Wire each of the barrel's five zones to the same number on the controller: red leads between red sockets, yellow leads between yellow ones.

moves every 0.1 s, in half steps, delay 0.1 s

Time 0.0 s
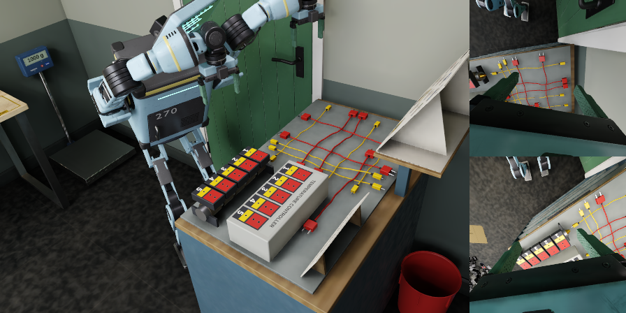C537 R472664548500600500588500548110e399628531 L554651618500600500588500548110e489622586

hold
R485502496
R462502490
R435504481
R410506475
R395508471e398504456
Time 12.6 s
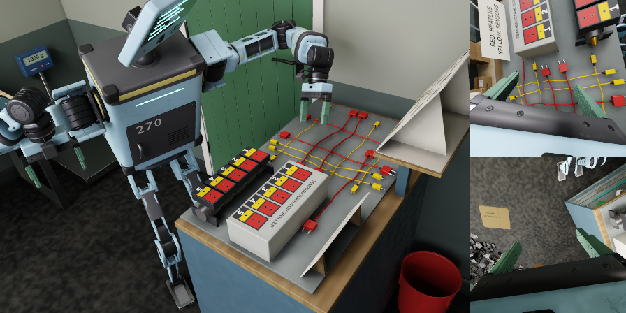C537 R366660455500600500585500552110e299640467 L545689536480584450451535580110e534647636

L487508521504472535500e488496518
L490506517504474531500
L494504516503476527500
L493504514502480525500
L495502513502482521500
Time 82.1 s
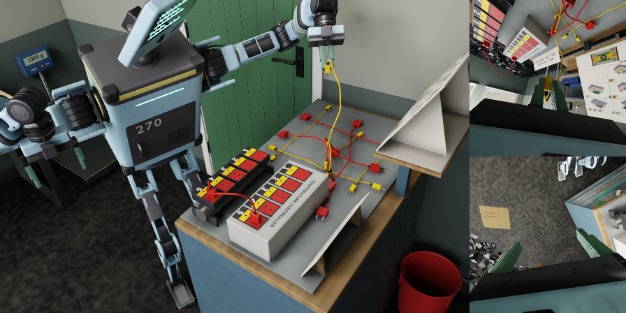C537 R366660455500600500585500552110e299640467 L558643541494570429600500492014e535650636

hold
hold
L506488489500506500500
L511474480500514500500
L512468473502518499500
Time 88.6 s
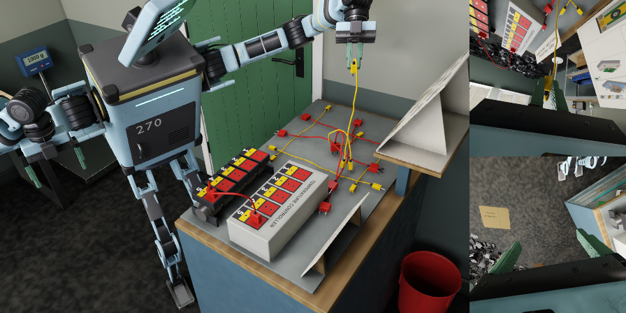C537 R366660455500600500585500552110e299640467 L572632517483571431597500476014e544637606

L500476500
L500464500
L500454500
L498450501e494468481
L498448501
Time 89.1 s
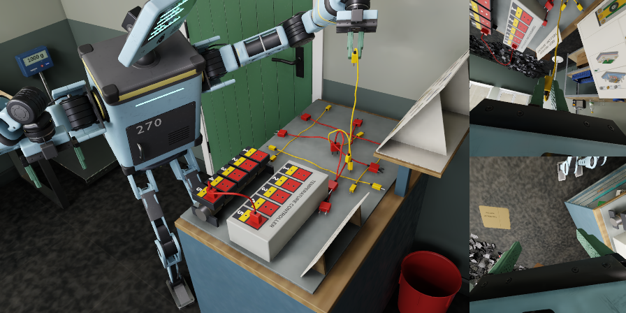C537 R366660455499600500585500552110e299640467 L572622517482571432597500475014e543631601

L499450498
L497462497500502500500
L494472496500504500500
L491484493500506500500
L485492491500508500500
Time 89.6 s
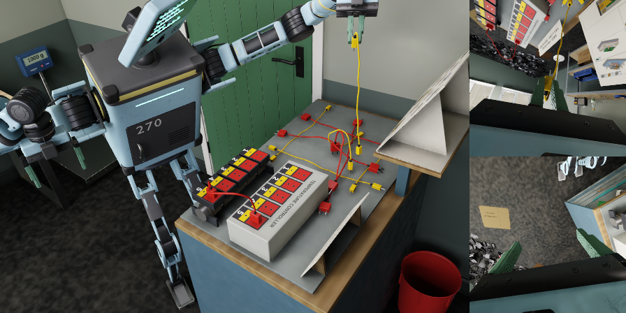C537 R366660455500600500585500552110e299640467 L571613516481571432596500473014e542625596

L482498488500508500500
L480500485500510500500
L475500482500514500500
L472500480500516500500
L469500478500516500500
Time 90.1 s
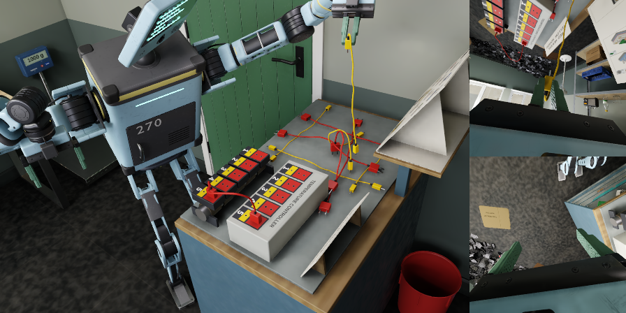C537 R366660455500600500585500552110e299640467 L565612512474571434593500463014e542624592

L464500476500518500500
L463500475500518500500
L463500475500518500500e496492480
L466500477498518501500
L470500480498516501500
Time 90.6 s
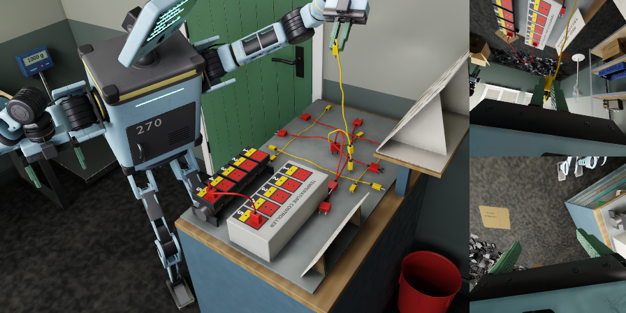C537 R366660455500600500585500552110e299640467 L554612505462570440585500447014e541623586

L474502481501512502500
L478500483500512500500
L481500486500510500500
L485500489500508500500
L488500492500506500500
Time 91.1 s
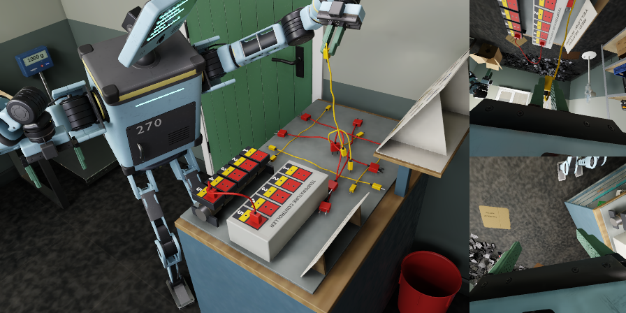C537 R366660455500600500585500552110e299640467 L549612501456570444579500439014e540623582

L491500495500504500500
hold
L499498498
hold
L500500500
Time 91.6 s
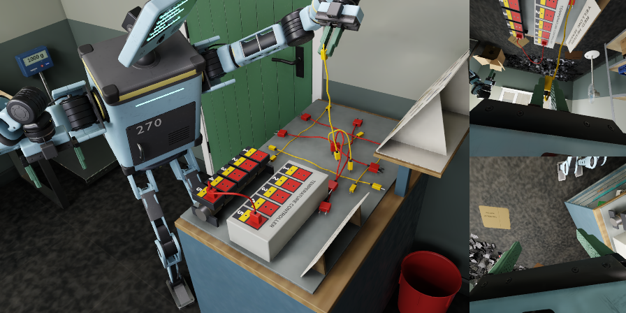C537 R366660455500600500585500552110e299640467 L547612500455570445577500437014e540622580

hold
L500500500
hold
hold
hold
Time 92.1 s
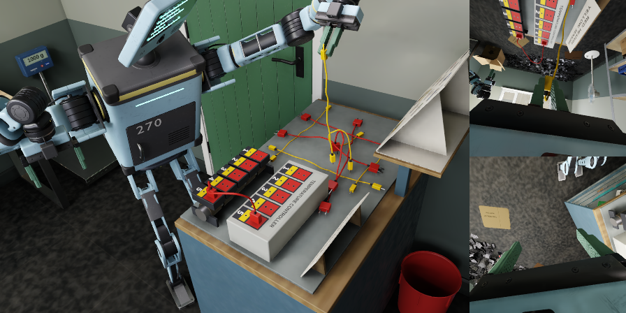C537 R366660455500600500585500552110e299640467 L547612500455570445577500437014e540623580

hold
hold
hold
hold
hold
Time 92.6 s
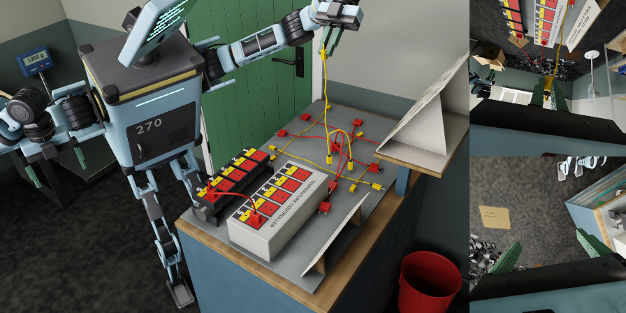C537 R366660455500600500585500552110e299640467 L547612500455570445577500437014e540623580

hold
hold
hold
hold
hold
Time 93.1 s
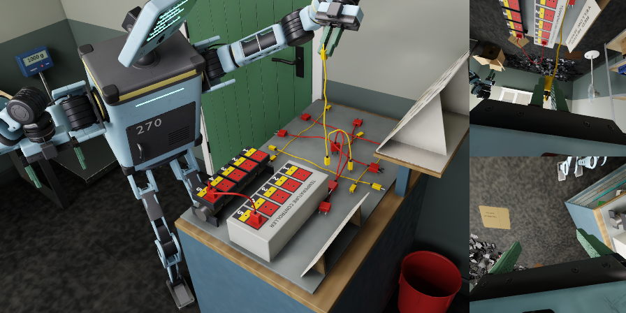C537 R366660455500600500585500552110e299640467 L547612500455570445577500437014e540623580

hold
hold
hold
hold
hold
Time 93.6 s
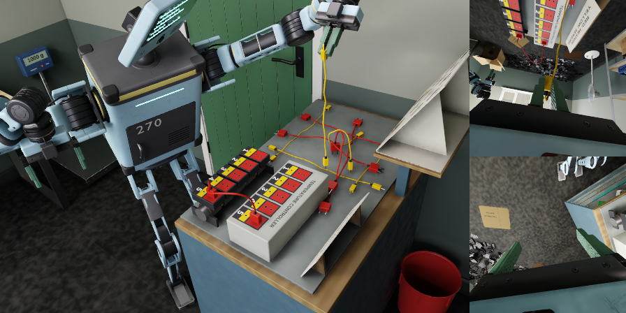C537 R366660455500600500585500552110e299640467 L547612500455570445577500437014e540623580

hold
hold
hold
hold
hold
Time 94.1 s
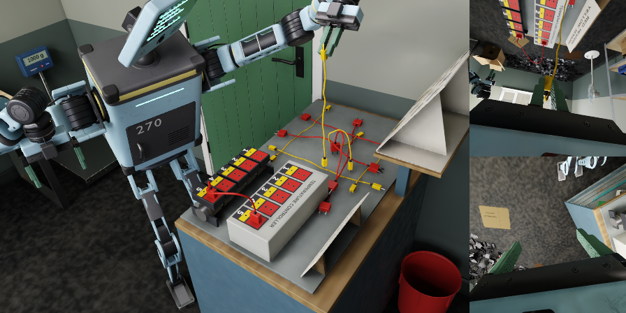C537 R366660455500600500585500552110e299640467 L547612500455570445577500437014e540623580

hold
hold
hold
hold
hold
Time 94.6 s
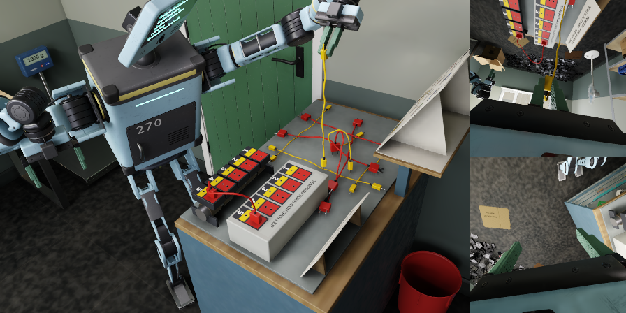C537 R366660455500600500585500552110e299640467 L547612500455570445577500437014e540623580

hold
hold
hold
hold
L484506494
L468512487
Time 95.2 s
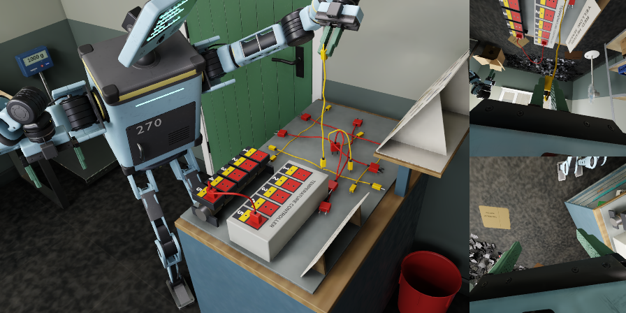C537 R366660455500600500585500552110e299640467 L547612500455570445577500437014e540623580

L463516485
L463518481e505508507
L467528473e504510505
L465538465e504514500
L468544461
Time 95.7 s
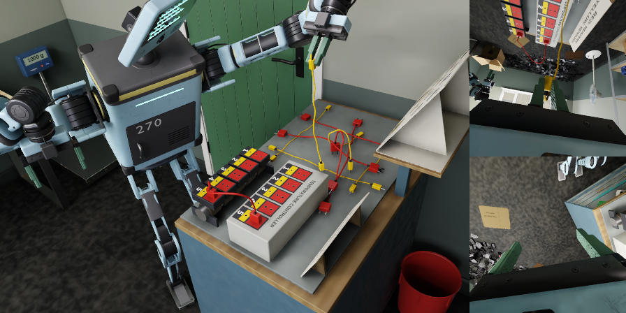C537 R366660455500600500585500552110e299640467 L537619494455571445577500437014e542627582

L468546461
L468554461
L469562463
L465574465
L457584466e507530501
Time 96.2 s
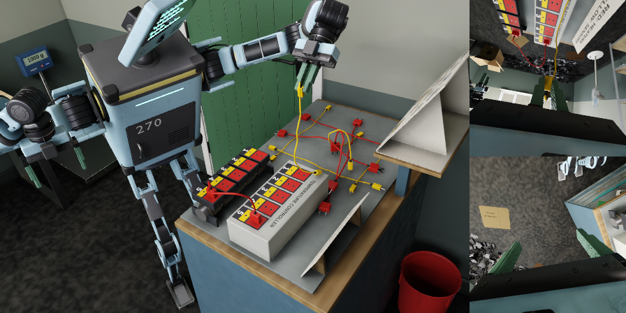C537 R366660455500600500585500552110e299640467 L528634483455571445577500437014e543634579

L440586476e507528506
L423580487e507526510
L412570498
L404562504500502500500
L401558508
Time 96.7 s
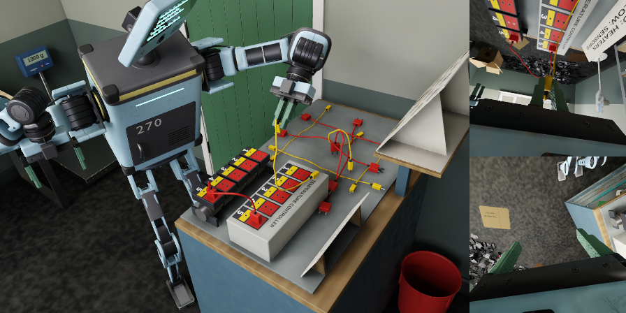C537 R366660455499600501585500552110e299640467 L511654478455571445578500437014e545639581

L398558507
L400558506e498500486
L401560508
L401558508
L401560508
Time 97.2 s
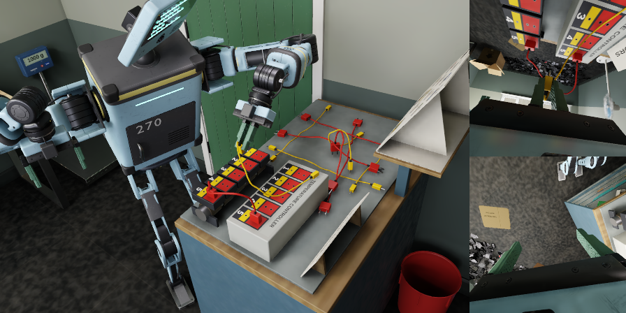C537 R366659455500600500585500552110e299640467 L483670480455571445577500436014e544641577

L403556507
L407556507
L426550506
L447546503e484512457
L467544503
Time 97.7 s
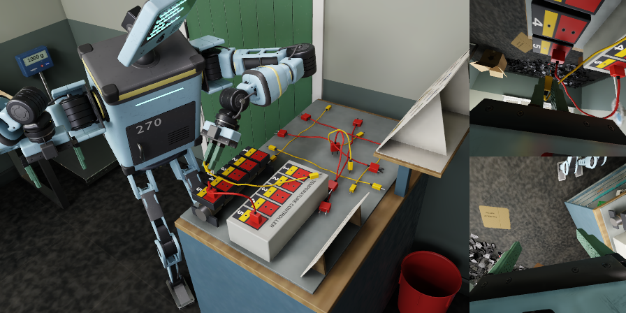C537 R366660455499600500585500552110e299640467 L456687482455571446577500436014e540645560

L482544503
L494542501
L499534498
L500518500
hold
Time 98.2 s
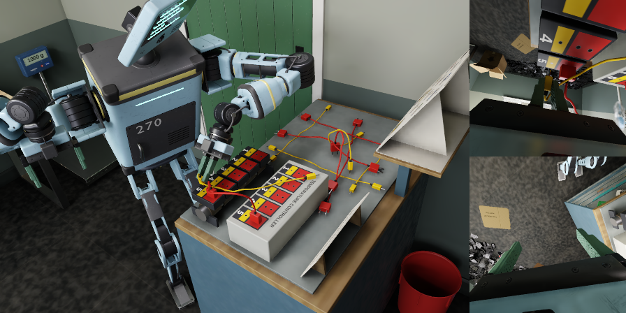C537 R366660455500600500585500552110e299640467 L453697482455571446577500436014e539651558

hold
L502500499
hold
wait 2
L500504500493502505500
L501510497487502510500
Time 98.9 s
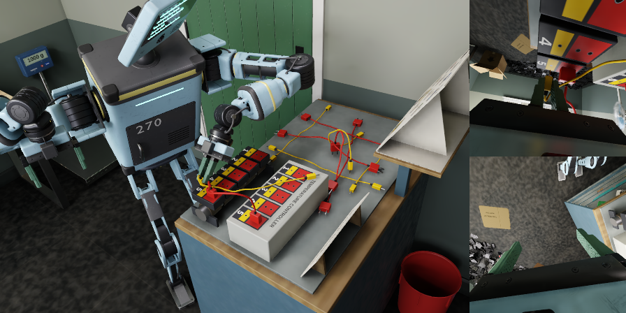C537 R366660455500600500585500552110e299640467 L453698482455570445577500436014e539652559

L501514497486502513500
L501516497489502509500
L499518498493502505500
L500518500
L500514500
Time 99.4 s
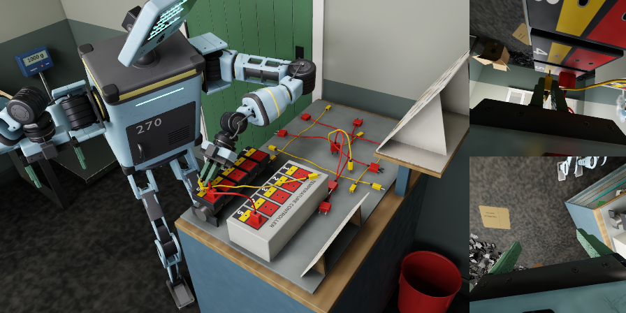C537 R366660455500600500585500552110e299640467 L453702482448561440576500435014e541660563

hold
hold
hold
L502510499
L501516497
L498522496
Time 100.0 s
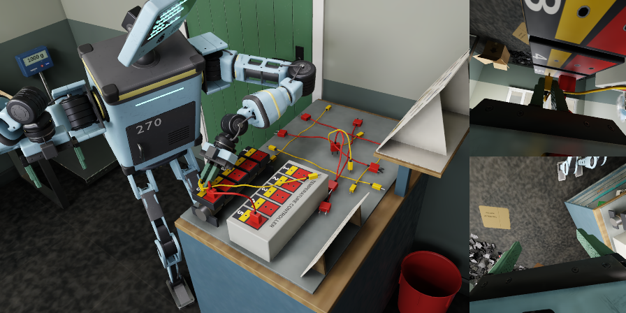C537 R366660455500600500585500552110e299640467 L453703482448560439576500435014e541661563

L498528494504498498500
L497532493
L494530492506500498500
L494530492
hold
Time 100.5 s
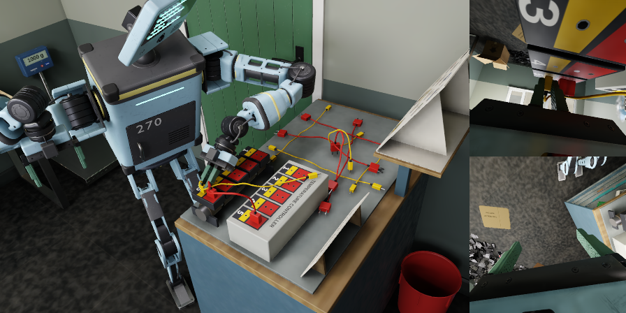C537 R366659455499600500585500553110e299640467 L453705482448560439576499435014e540662563

hold
hold
hold
L498514496504498498500e497496493
L500502500e502490499
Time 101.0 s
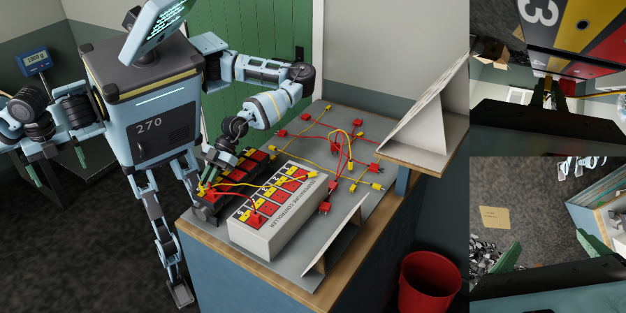C537 R366660455499600500585500552110e299640467 L453705482448560439576500435014e540662563

L500498500502500499500
L500498500
hold
hold
hold
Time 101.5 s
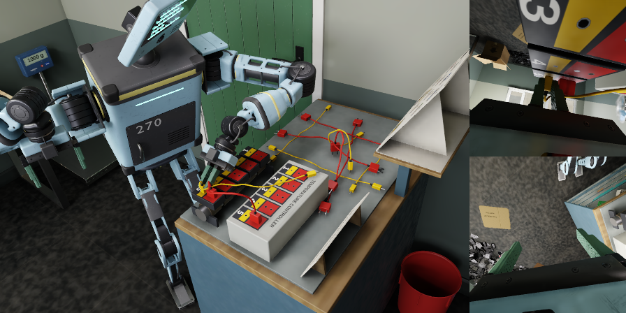C537 R366659455500600500585500552110e299640467 L453705482448560439576500435014e540661563

hold
hold
L501498502500500500510
L501498502500500500507
hold
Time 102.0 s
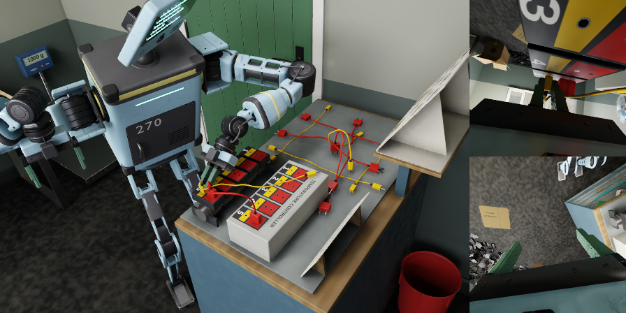C537 R366660455500600500585500552110e299640467 L453705482448561440576500435014e540661563

hold
L504498505
L515484515
L523470527503500497500
L527456532508504492500
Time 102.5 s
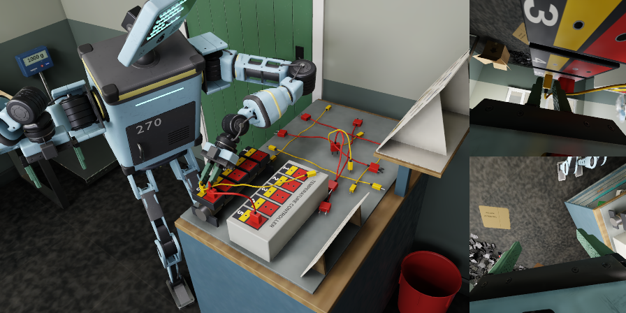C537 R366660455500600501585500552110e299640467 L455702484448561440576500435021e542657567

L525446528512508488500
L523434523522510480500
L523432518529512472500
L532436514532516469500
L545448513533518466509
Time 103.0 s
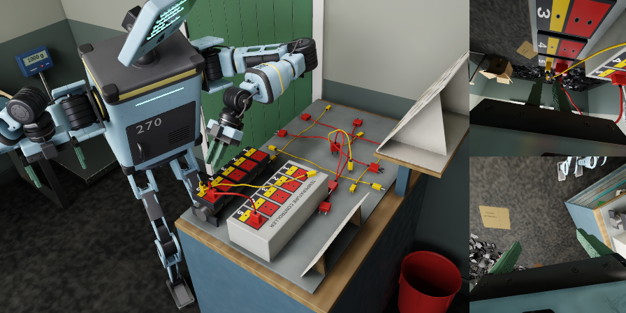C537 R366660455500600500585500552110e299640467 L461687491455576454571499430021e542640569

L565468509534518462500
L580486505533518460500e478458470
L591502500532518458500e477466471
L596510496529518457500e478474468
L598516495528518458500e480484469
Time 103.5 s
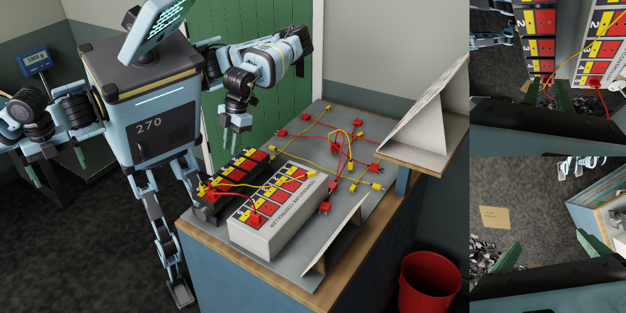C537 R366660455499600501585500552110e299640467 L482680493485598490556500417030e535626560

L600512494525518457500e478482470
L601516496524518455500
L599514497522518454500
L601516496521516452500
L600516494519516453500e483494475
